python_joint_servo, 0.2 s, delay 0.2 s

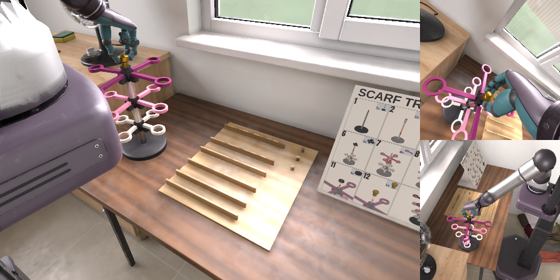R joints -90 43 -41 115 -24 8 80, 376 348 322, -1 1 -100, 99 12 -1, 21, tips 15 28 124, 24 62 126, 7 65 125, -10 43 56, -22 42 51. Torso joints 892. Base. Camera 51 -326 563, 55 57 -61, 70 -71 -3
arm.servo_j([-1.570, 0.754, -0.707, 2.005, -0.411, 0.134, 1.390])
arm.gripper.move(0.021)
arm.move_thumb(0.015, 0.028, 0.124)
arm.move_index(0.024, 0.062, 0.126)
arm.move_middle(0.007, 0.065, 0.125)
arm.move_ring(-0.010, 0.043, 0.056)
arm.move_little(-0.022, 0.042, 0.051)
torso.move(0.892)
base.move(0.000, 0.000, 0.000)

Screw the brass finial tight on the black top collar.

arm.servo_j([-1.611, 0.943, -0.766, 1.671, -0.037, 0.865, 1.846])
arm.gripper.move(0.006)
arm.move_thumb(0.015, 0.038, 0.121)
arm.move_index(0.023, 0.058, 0.124)
arm.move_middle(0.006, 0.059, 0.124)
arm.move_ring(-0.011, 0.043, 0.056)
arm.move_little(-0.021, 0.041, 0.052)
